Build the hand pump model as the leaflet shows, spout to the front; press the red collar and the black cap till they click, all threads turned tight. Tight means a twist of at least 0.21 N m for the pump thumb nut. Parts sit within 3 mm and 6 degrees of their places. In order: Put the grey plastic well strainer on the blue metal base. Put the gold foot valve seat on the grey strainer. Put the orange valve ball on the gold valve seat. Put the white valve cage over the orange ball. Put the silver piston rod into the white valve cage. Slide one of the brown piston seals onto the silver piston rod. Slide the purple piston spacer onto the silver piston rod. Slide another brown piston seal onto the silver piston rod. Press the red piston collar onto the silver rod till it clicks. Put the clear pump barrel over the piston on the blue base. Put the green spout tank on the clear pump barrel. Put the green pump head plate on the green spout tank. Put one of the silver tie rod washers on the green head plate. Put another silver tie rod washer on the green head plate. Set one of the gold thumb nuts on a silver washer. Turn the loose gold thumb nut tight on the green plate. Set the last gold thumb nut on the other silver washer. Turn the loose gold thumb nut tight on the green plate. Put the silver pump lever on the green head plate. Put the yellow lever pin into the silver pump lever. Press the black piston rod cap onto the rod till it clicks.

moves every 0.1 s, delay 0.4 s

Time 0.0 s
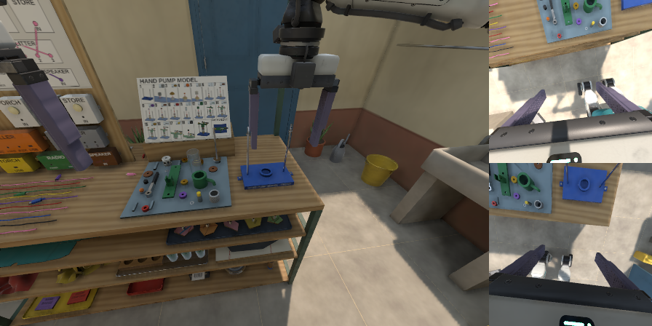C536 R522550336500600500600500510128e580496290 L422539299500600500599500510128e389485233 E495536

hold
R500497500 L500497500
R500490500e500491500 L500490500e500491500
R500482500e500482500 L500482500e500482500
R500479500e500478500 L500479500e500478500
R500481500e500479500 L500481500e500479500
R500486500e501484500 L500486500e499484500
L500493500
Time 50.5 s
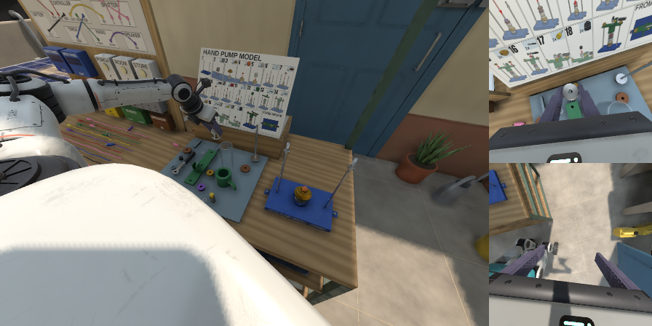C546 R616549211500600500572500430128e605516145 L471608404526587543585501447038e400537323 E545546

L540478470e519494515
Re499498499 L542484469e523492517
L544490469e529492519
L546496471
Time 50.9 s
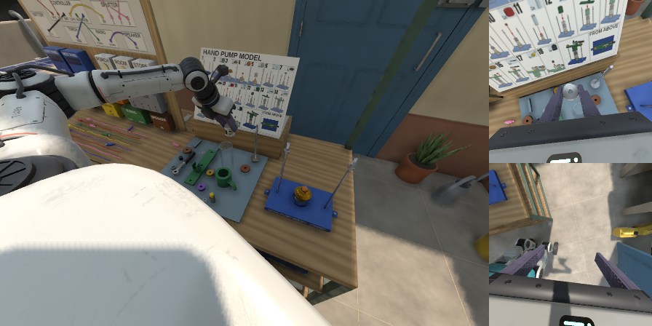C546 R616549211500600500572500430128e605516145 L486596393526586543585500447038e403536326 E545546

L548499473
L549500475
L550498476e547492516
L550497477
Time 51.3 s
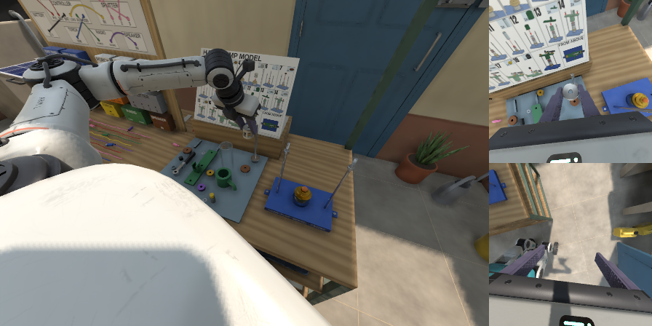C546 R616550211500600500572500430128e605516145 L506589379526587543585500447038e413534334 E545546

L550496476
L548498473500500499500
L545502470
L537509464
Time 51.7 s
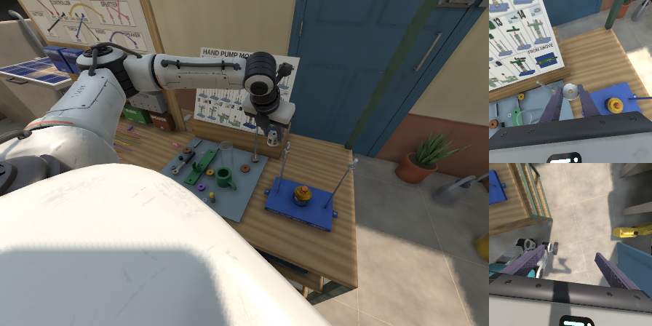C546 R616549211500600500572500430128e605515145 L528588368526587543585500447038e433530342 E545546

L526517459e538502497
L511526458
L499531461
L493530472
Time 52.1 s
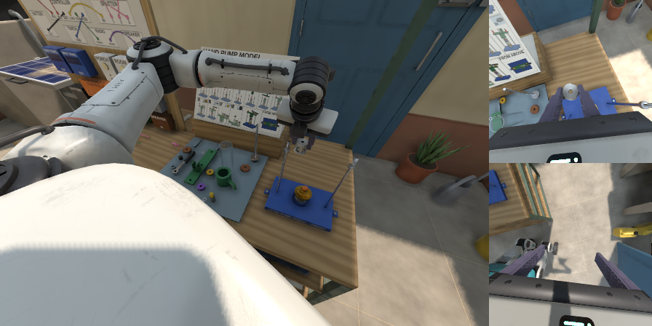C546 R616549211500600500572500430128e605515145 L548588356526587543585500448038e455529345 E545546

L494523484
L497515493
L499509498
hold
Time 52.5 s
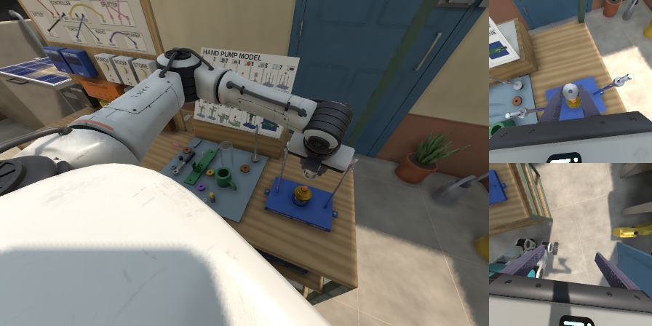C546 R616549211500600500572500430128e605516145 L552600339527586543585500447038e467532344 E545546

L500502501
hold
hold
hold
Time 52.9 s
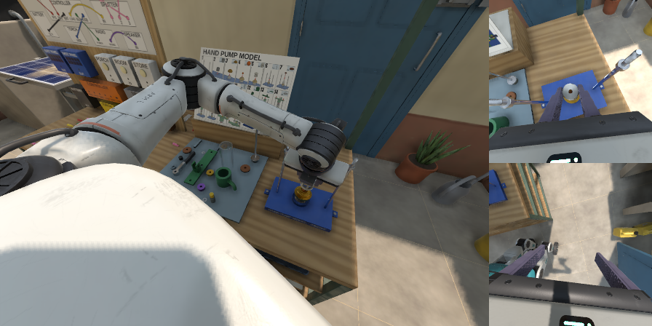C546 R616549211500600500572500430128e605516145 L551605336527586543585500447038e468536344 E545546

L499502500
L499505501
L499507501
L500508500
L501509500
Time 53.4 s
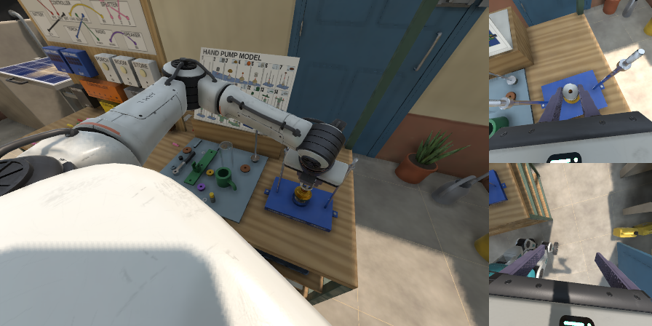C546 R616549211500600500572500430128e605516145 L551606336527586543585500447038e468537344 E545546

L501511500
L500511500e503501499
L500509500e503500499
L500504500e502501499
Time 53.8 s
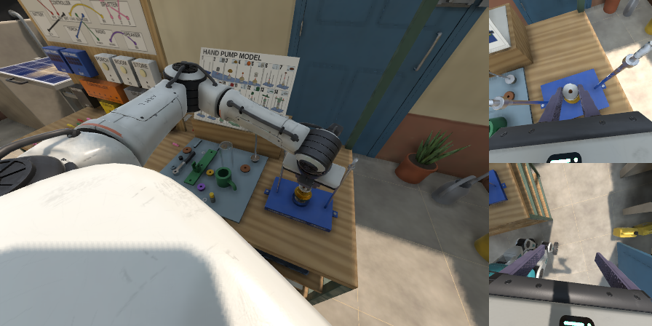C546 R616549211500600500572500430128e605516145 L551609336526587543585500447038e468538344 E545546

Le500501500
hold
hold
L500501500500500501512
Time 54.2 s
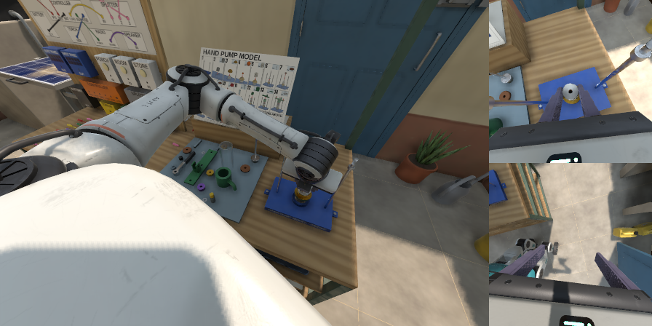C546 R616549211500600500572500430128e605516145 L551613337526586543585500447038e469539344 E545546

hold
hold
hold
L499499499
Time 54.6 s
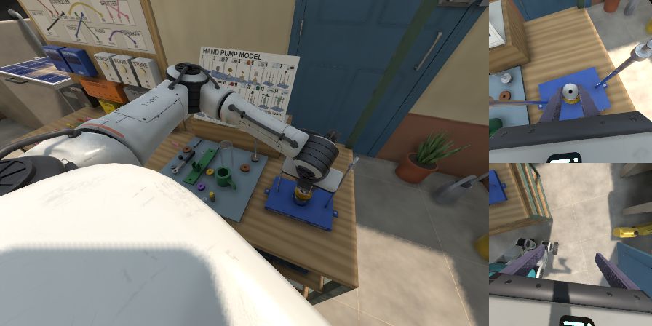C546 R616548211500600500572500430128e605515145 L551612337526586543585500447038e469539344 E545546

L497491496
L496482493
L498476496
L503471502
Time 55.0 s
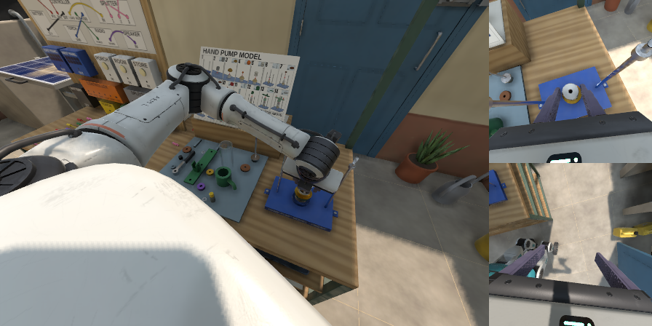C546 R616548211500600500572500430128e605515145 L551613336526587543585501447050e470539344 E545546

L508465514
L511460525e494478500
L506462535
L498467540500500500470
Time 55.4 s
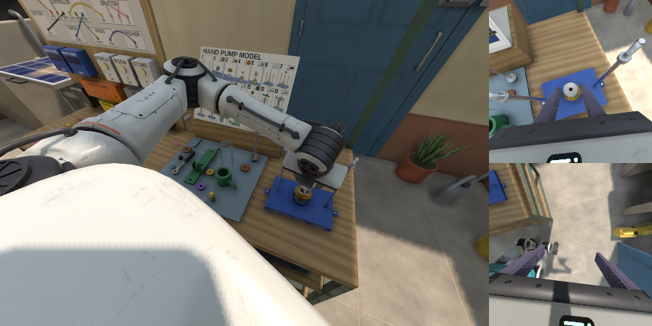C546 R616548211500600500572500430128e605515145 L550605335526587543585501447050e469536344 E545546

L484479542
L471490541
L460500536
L455508529e448507498
